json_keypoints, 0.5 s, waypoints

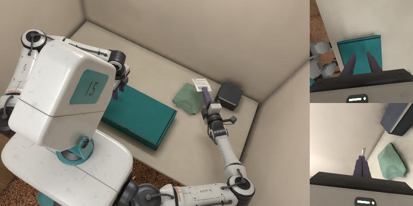R 678 -242 176, 81 55 -21, -18 -12 -98, 0. L 445 111 157, 0 0 -100, 100 0 0, 45. Base. Camera -39 -230 1179, 46 14 -88, 48 -87 11
{"right": {"points": [581.0, -308.1, 201.8, 679.6, -240.7, 186.3, 676.0, -243.1, 166.4]}, "left": {"points": [445.2, 111.5, 276.8, 477.7, 111.4, 156.9, 413.1, 111.5, 156.8]}, "base": [0.0, 0.0, 0.000]}

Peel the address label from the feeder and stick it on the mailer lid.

{"right": {"points": [538.3, -245.4, 196.3, 607.4, -146.9, 188.2, 605.1, -150.1, 164.7]}, "left": {"points": [445.2, 111.4, 276.9, 477.7, 111.4, 157.0, 413.1, 111.5, 156.9]}, "base": [-0.1, 0.0, 0.000]}
